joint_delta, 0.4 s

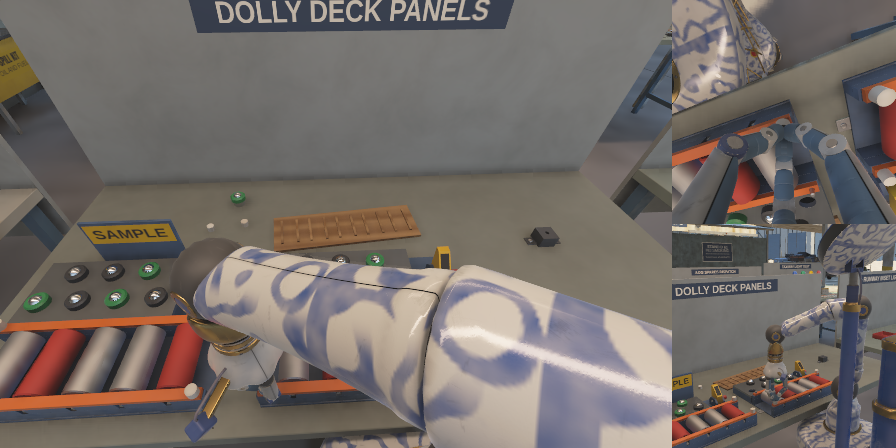R joints -31 -11 26 124 5 66 15, 202 250 935, 0 0 -100, 77 64 0, 0, tips 0 -8 148, 7 4 147, -8 5 147. Torso joints 389. Base. Camera 22 147 1418, 73 -3 -69, -5 -100 0

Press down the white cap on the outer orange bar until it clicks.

R500514504516497479504499t500505496i491495494m508495495 T498 B500500500
